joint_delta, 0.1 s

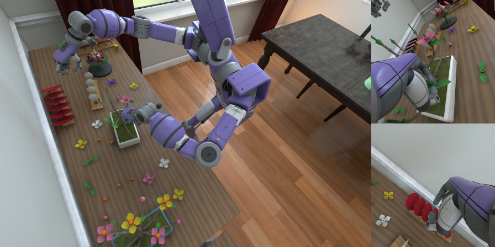R joints 124 37 -69 61 75 -71 8, 712 -234 294, 5 1 -100, 96 26 5, 9, tips 17 30 106, 17 65 108, 6 43 74, -10 40 66. L joints 100 37 -73 105 71 -58 6, 523 3 121, 3 -5 -100, -51 86 -5, 2, tips 18 -34 106, 19 -57 108, 7 -43 69, -10 -41 62. Torso joints 362. Base. Camera 594 555 923, -32 -46 -83, -90 43 11

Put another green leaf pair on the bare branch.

R500500500500500500500499t500500500i500500500m500500500r500500499 L500500500500500500500504t500503500i500497500m500500500r500500500
